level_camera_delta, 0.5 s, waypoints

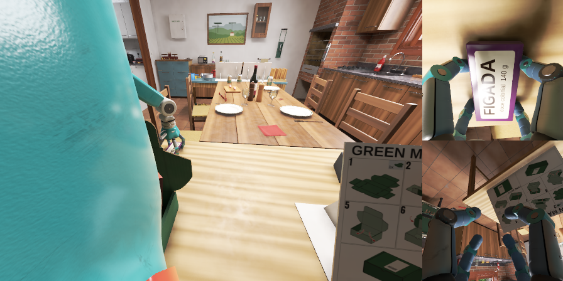R 451 -5 -180, 26 88 39, -7 -39 92, 46, tips 0 -30 123, 30 0 123, 0 30 123, -30 0 123. L -184 403 552, 0 100 0, -84 0 -55, 78, tips 0 49 123, 43 0 123, 0 -42 123, -50 0 123. Base. Head 60 33. Camera 1187, 0 54 84, 100 0 0

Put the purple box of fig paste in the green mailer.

R500500500500500500501t500500500i500500500m500501500r499500500 L501442499500500499485t500478497i470500491m500530491r532500494 B500500500
